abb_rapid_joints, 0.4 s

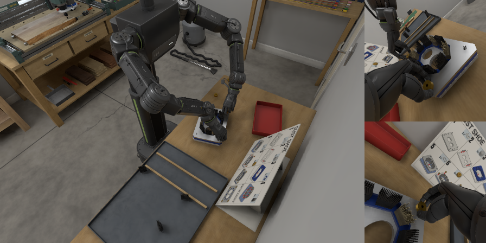R joints 78 26 -124 89 28 -49 102, 545 -108 905, 0 0 -100, 100 3 0, 17, tips 13 23 104, 20 53 106, 5 52 105, -8 34 54, -18 33 48. L joints 64 35 -100 84 94 -34 -42, 482 75 904, 0 3 -100, -16 99 3, 17, tips 12 -23 104, 21 -53 105, 5 -53 105, -9 -34 53, -18 -33 48. Torso joints 885. Base. Camera 823 -736 1873, -41 48 -78, 80 59 -5
T_ROB_R: MoveAbsJ [78.0,26.4,-123.8,89.4,27.8,-48.6,102.1], vmax, fine, tool0;
T_ROB_R: g_MoveTo 16.7;
T_ROB_R: Set_thumb [12.8,23.2,104.3];
T_ROB_R: Set_index [20.2,53.2,105.7];
T_ROB_R: Set_middle [4.7,51.8,104.7];
T_ROB_R: Set_ring [-8.3,33.6,53.5];
T_ROB_R: Set_little [-17.7,33.2,48.2];
T_ROB_L: MoveAbsJ [63.6,35.3,-99.6,84.1,94.1,-33.9,-42.3], vmax, fine, tool0;
T_ROB_L: g_MoveTo 17.4;
T_ROB_L: Set_thumb [11.9,-22.9,103.7];
T_ROB_L: Set_index [20.6,-53.0,105.4];
T_ROB_L: Set_middle [4.9,-53.0,104.9];
T_ROB_L: Set_ring [-8.6,-34.1,53.0];
T_ROB_L: Set_little [-17.6,-32.7,48.4];
Set_torso [884.9];
Set_base [0.0,0.0,0.0];

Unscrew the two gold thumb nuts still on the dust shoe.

T_ROB_R: MoveAbsJ [85.1,27.1,-135.6,83.5,32.0,-10.8,70.2], vmax, fine, tool0;
T_ROB_R: g_MoveTo 1.7;
T_ROB_R: Set_thumb [13.1,39.4,99.2];
T_ROB_R: Set_index [18.6,42.6,101.6];
T_ROB_R: Set_middle [5.2,45.0,101.7];
T_ROB_R: Set_ring [-8.3,33.6,51.5];
T_ROB_R: Set_little [-16.8,33.2,45.2];
T_ROB_L: MoveAbsJ [52.0,38.7,-89.3,98.7,32.0,-41.9,39.5], vmax, fine, tool0;
T_ROB_L: g_MoveTo 1.8;
T_ROB_L: Set_thumb [14.7,-39.4,98.8];
T_ROB_L: Set_index [18.8,-43.4,102.4];
T_ROB_L: Set_middle [4.9,-45.0,101.9];
T_ROB_L: Set_ring [-8.5,-34.0,50.1];
T_ROB_L: Set_little [-17.4,-32.7,45.2];
Set_base [0.0,-0.1,0.0];
